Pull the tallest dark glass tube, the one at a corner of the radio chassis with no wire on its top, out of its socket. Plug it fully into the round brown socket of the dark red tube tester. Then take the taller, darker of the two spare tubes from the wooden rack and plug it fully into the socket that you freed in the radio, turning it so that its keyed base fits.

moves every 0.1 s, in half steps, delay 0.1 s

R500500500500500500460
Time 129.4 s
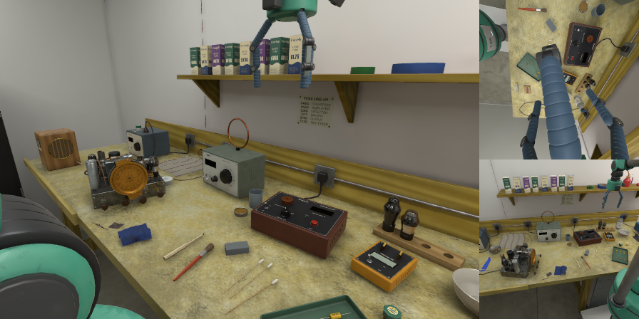C518 R528505394504600502478499597128e449409293

R493500502503502500460
R483504509504506501460
R464510518507512500500
R448516528512518501460
R433520535517524501470
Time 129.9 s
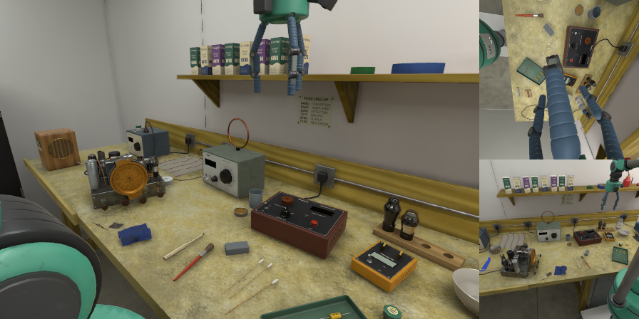C518 R523506397504600505484495599088e447409291

R421522540522528501500
R414528543522530504500
R412526546522530504500
R414524547523532503500
R412526546523532503500
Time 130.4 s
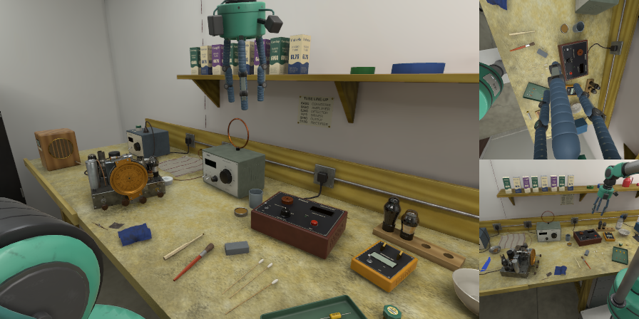C518 R502513408507597522510478597069e442411282

R412528546524530505500
R412526546522530507500
R409528546521532509500
R408528548520532510500
R409528546517532513500
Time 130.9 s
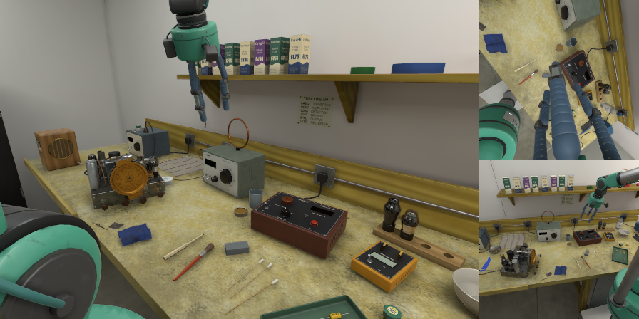C518 R479520420512592537538462584069e443412274

R409528546515532514500
R409528546513532515500
R408528548514530518500
R409528546513530520500
R410526545513530520500
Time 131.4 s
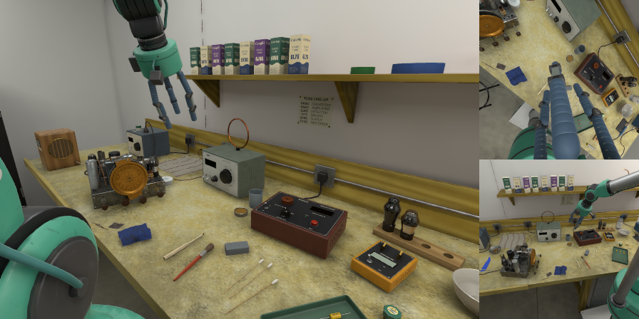C518 R454528433513589544567459562069e448413282

R412526543511530521500
R413528544510530523500
R413528544509530524500
R414528543509528524500
R416526541507528523500
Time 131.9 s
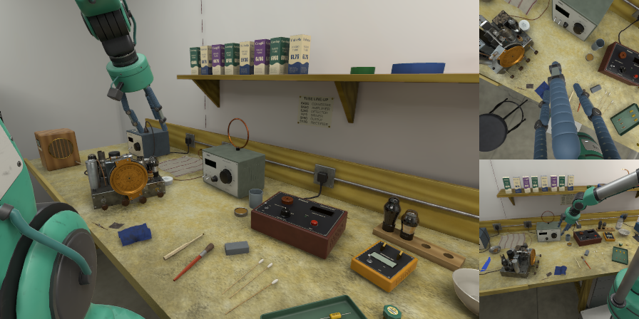C518 R431535444510587548588470536069e447415296

R417526540507528523500
R416524544507530523500
R420526539506530525500
R421524540506528525500
R421526540507528523500
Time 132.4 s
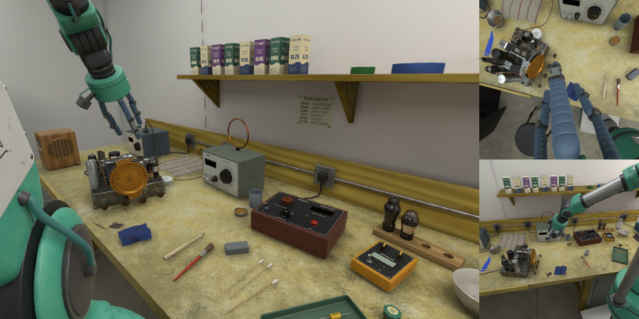C518 R409542455506586551599488509069e441418310

R421524540507530523500
R421524538505530524500
R422524539505528524500
R424524540505528524500
R425524538505530524500
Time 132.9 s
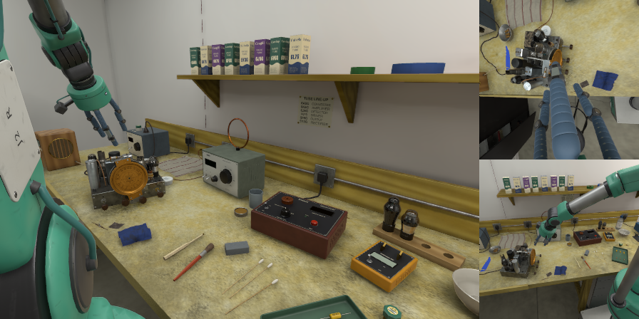C518 R391547464503585553599505485069e435422321

R425522538505530524500
R426524537505530524500
R425522538505528524500
R425522538505528524500
R425524538505530524500
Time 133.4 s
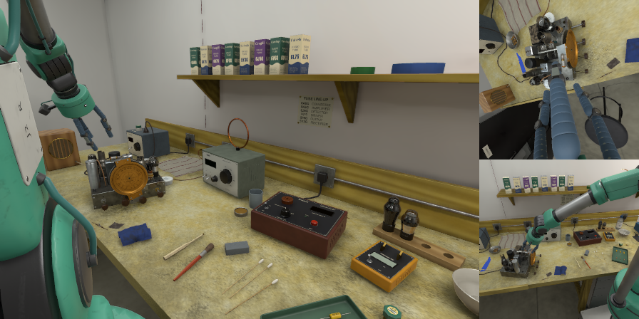C518 R371554473501584554588525459069e425430333

R423526542505530524500
R421532548506526522500
R423540557505520516500
R430548562503512512500
R441550563502506507500
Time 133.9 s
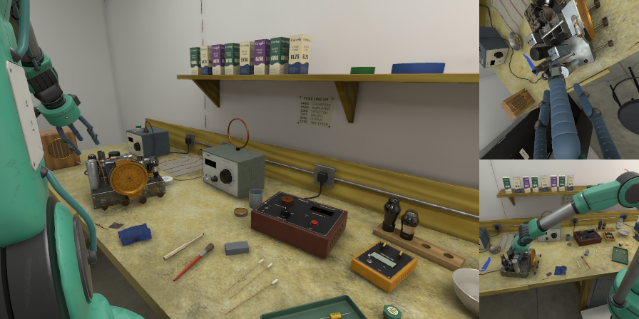C518 R351562486500582557570541441069e413440347

R455544556
R467530543
R478522529
R489512517
hold
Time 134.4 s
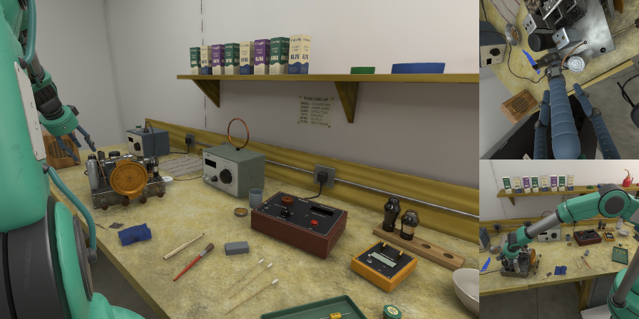C518 R341571497499582557568542440069e404451359

hold
hold
hold
R500510507
R498520516
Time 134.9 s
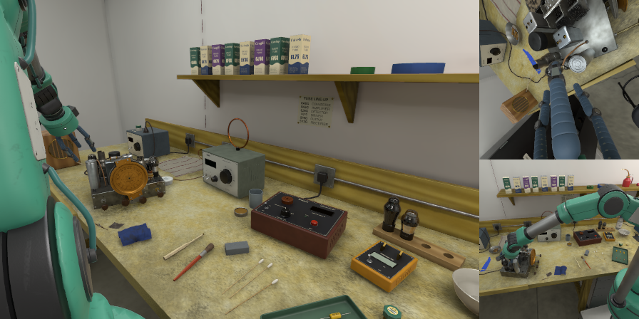C518 R341572498499582557568543441069e403452360

R496534525
R498540529
R500544533
R500546533
R500542530
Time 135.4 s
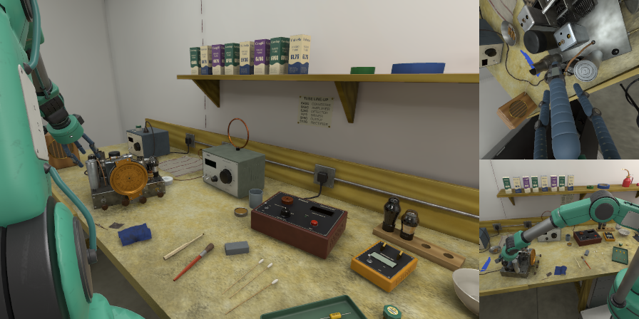C518 R340582505499582557568542440069e401459367

R499534524
R500526520
R499520514
R499516512
R500514510
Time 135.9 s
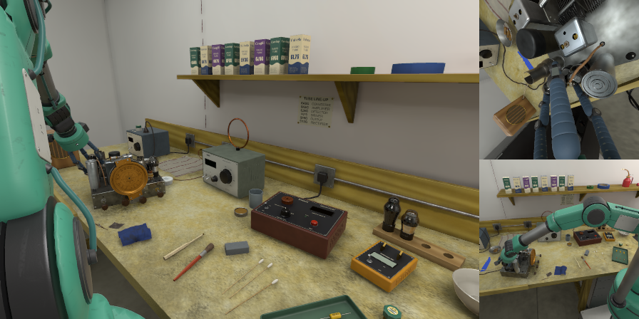C518 R340589511499582557568542440069e398465373

R501510506
hold
hold
hold
R500498500500500500468
R500498500
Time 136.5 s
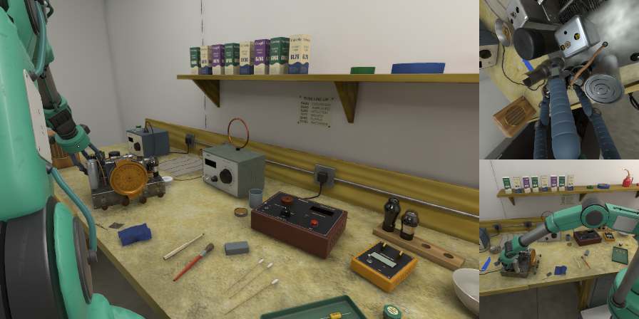C518 R340591512499582557568543441069e398467374

hold
hold
hold
hold
hold
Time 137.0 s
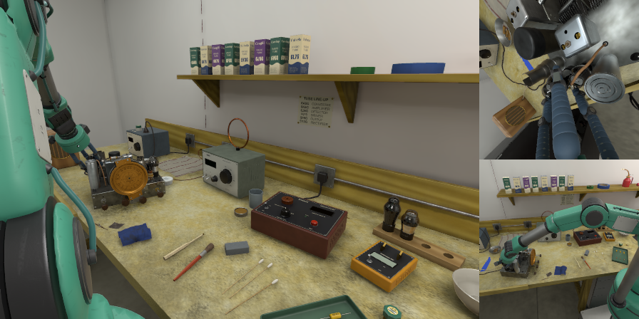C518 R340591512499582557568543441052e398467374

hold
R503490500
R503482500
R503470500
R503458500
R501448498
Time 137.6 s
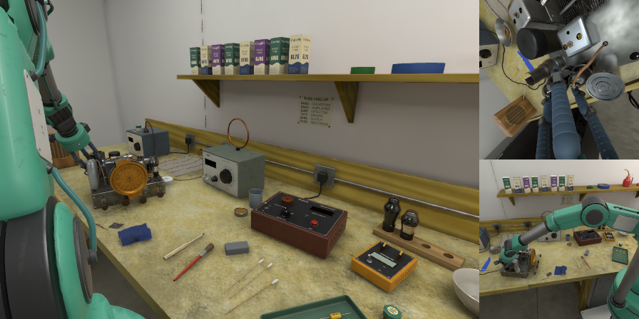C518 R340588512498582557568543440051e399466374

R499448502
R499424502
R501402498
R500394500
R500394500
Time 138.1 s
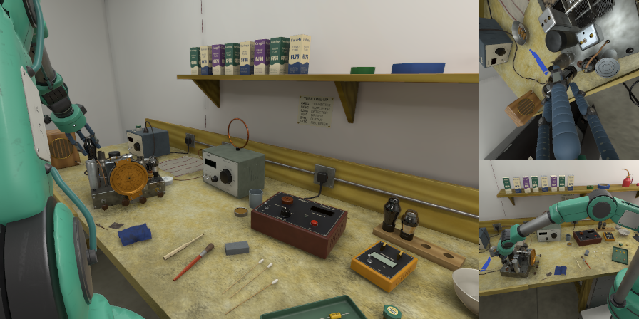C518 R340569512499582558568543441051e401458369

R500388500
R501388498
R507390498500502500500
R516394495500504500500
R546418482500506500500
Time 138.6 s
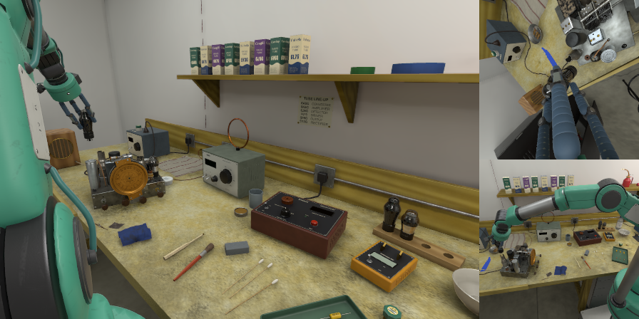C518 R341540511499582558568543440051e405447363

R576448473500510500500
R598482464498514499500
R602502462498516499500
R604516463498516499500
R605518462498516499500
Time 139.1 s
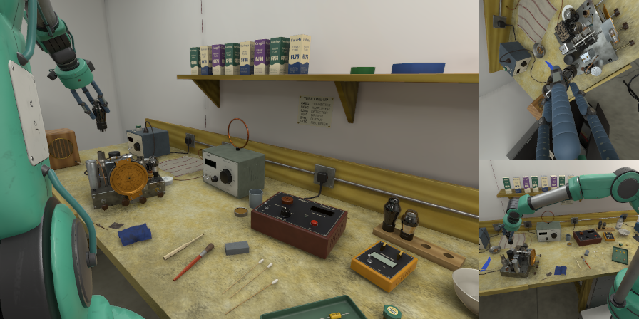C518 R363532504505582557561543434051e415437353

R603516461498516499500
R603516461498516499500
R605516462498516499500
R604516463498516499500
R603516461498518499500
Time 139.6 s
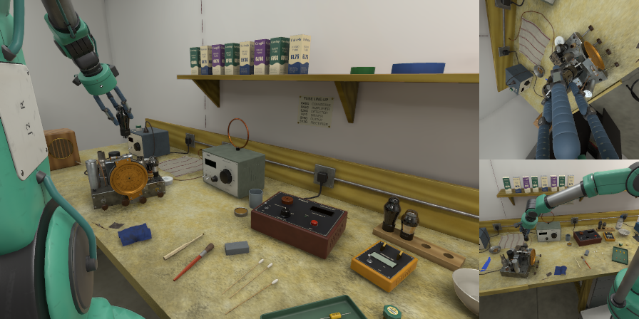C518 R390536494512582556551543426051e426432342

R603516461500518497500
R603516461500518497500
R604516463500518500500
R605516462500518500500
R606514460498520499500
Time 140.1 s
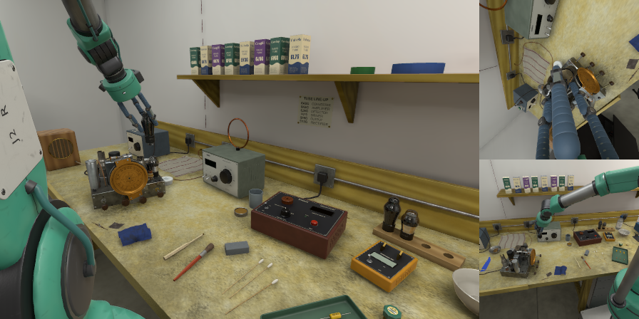C518 R420541483521582553538544418051e436429331

R603514461500520497500
R604516463500520497500
R606516460498520499500
R605514462498520499500
R603516461498522499500
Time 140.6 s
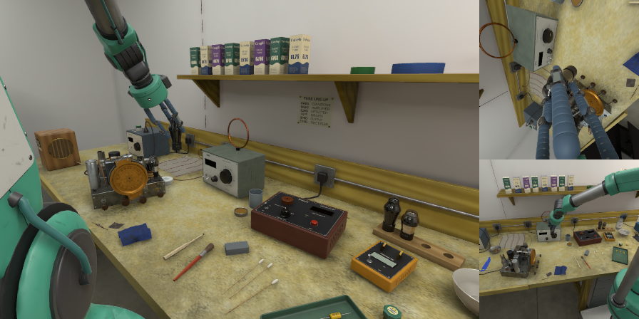C518 R445545474529582549525543413051e442428325

R603516461500522497500
R605514462500522497500
R605516462498522499500
R603516461498522499500
R603514461501522498500
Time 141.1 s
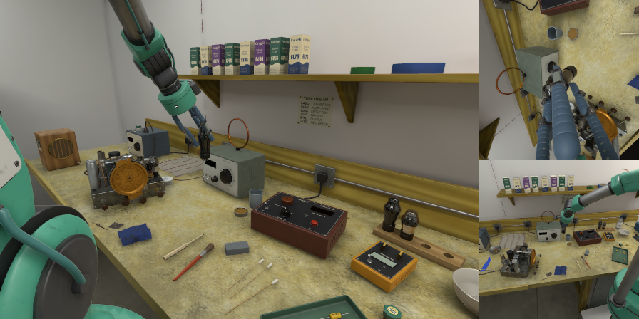C518 R472550463538582542508542410051e446428320

R604512463501522498500
R605516462500522497500
R605516462498522499500
R603514461500522497500
R603514461500522497500
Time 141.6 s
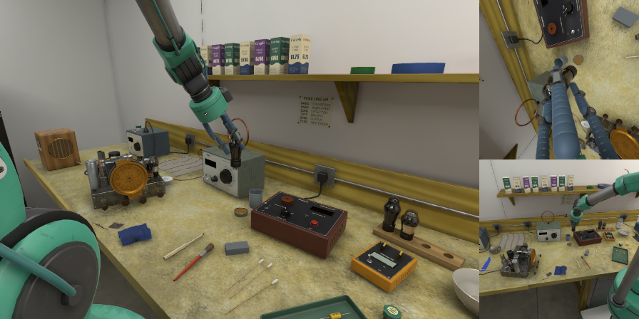C518 R500554453545582534490543410051e451429318

R604516463500524497500
R604516466498524499500
R605520472498522499500
R600528494500518497500
R594534519501512498500
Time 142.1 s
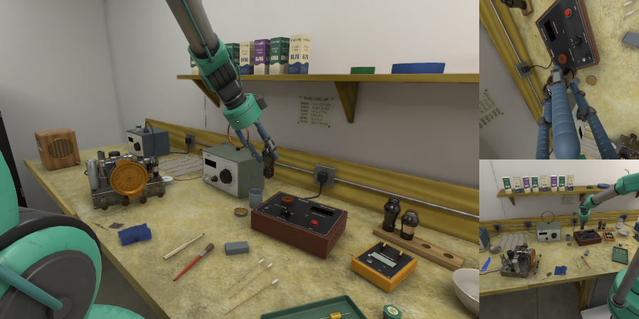C518 R527559445551583524473542413051e456431321

R574536539501506498500
R554532544
R536524538
R522516527
R511506516
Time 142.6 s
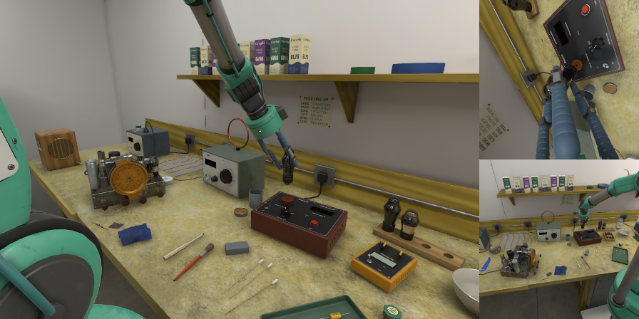C518 R543567453552582522469542415051e464437335

hold
hold
hold
R500512500
R500528500500500503500
R503544500
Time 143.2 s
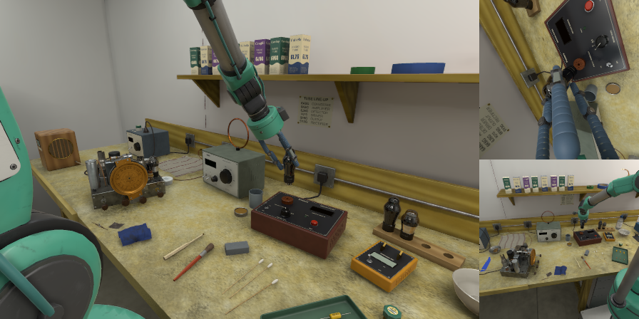C518 R543568454553582523470543415051e465438338

R503550500500500503500
R501546498500500503500
R500534500
R498524499
R498520499
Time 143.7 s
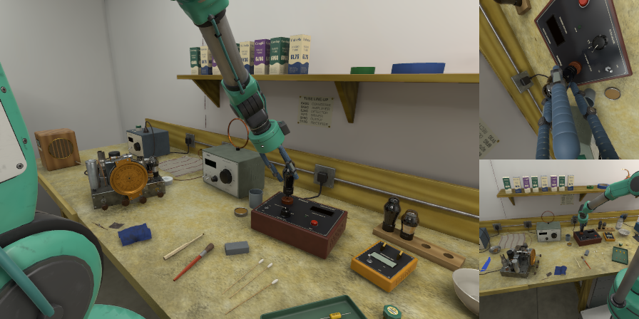C518 R544580454551583523469542415051e468443342

R500518500
R500516500
R500516500
R498516499
R500520497
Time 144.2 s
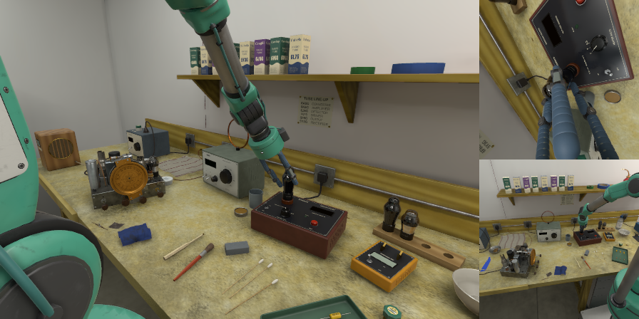C518 R544584454551583523469542415051e468445343

R500526497
R501530496
R499534494
R499536494
hold
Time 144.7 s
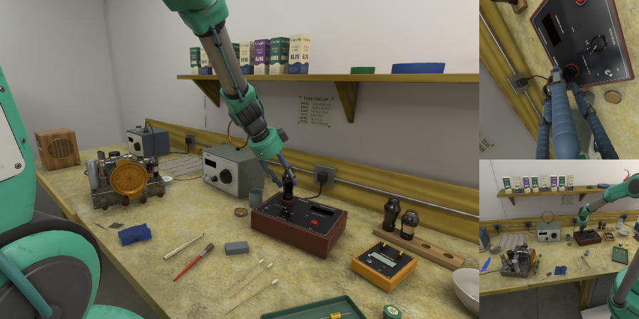C518 R543584454552582523469543415051e468446343

hold
R501524496
R501512498
R501502498
R501496498
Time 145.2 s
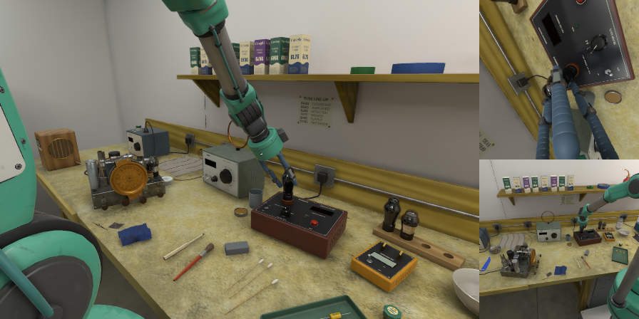C518 R543584454551583523469543415051e468446343

R501494498
hold
hold
R500498500500500500500
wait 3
R500500500500500500518
hold
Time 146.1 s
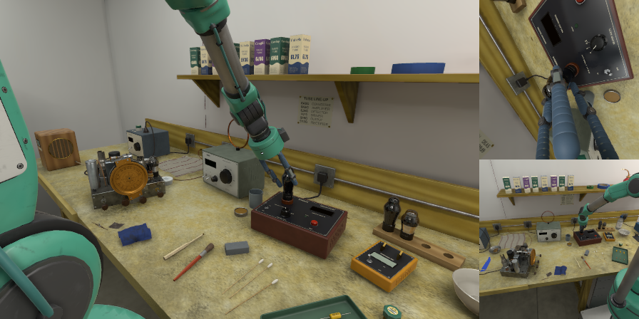C518 R543584454550583523469543415051e468445343

hold
hold
hold
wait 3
R494484495498502499488
R484468491
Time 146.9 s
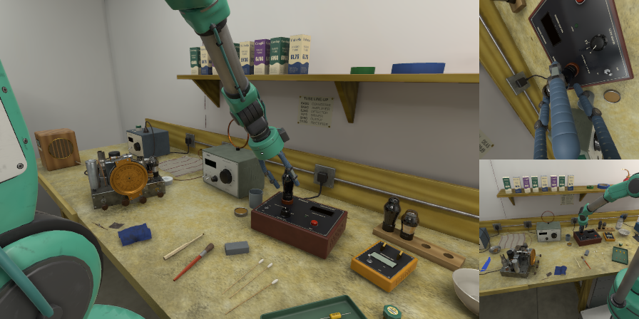C518 R543584454550583523469543415069e468445343

R471448488
R461438482
R454424478497496500500
R459420474496490499500
R487444475490482497500
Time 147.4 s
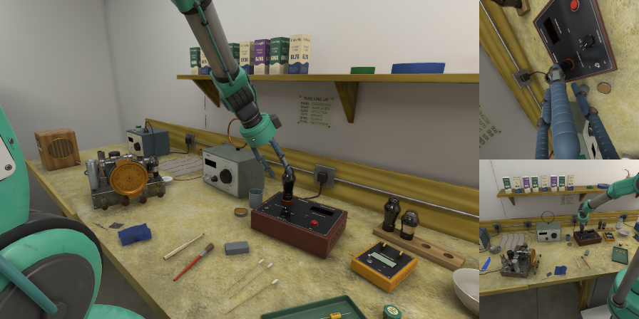C518 R535571451551583523470542415057e462438334

R514474478484472498500
R533496483482466497500
R541498483484466495500
R539502482482466494500
R539504485482466494500
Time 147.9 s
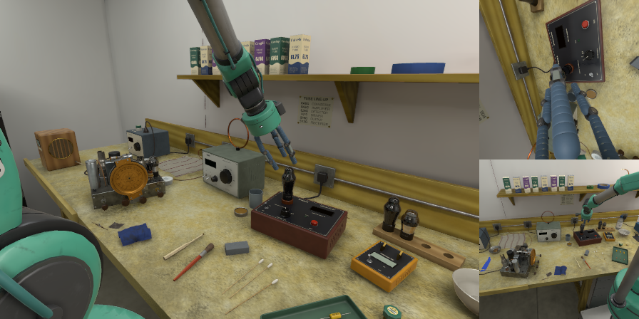C518 R540563445547584526497531405057e463431327

R541504483482468494500
R541502483484466495500
R539504485484466495500
R541502483484466495500
R539504485484466495500
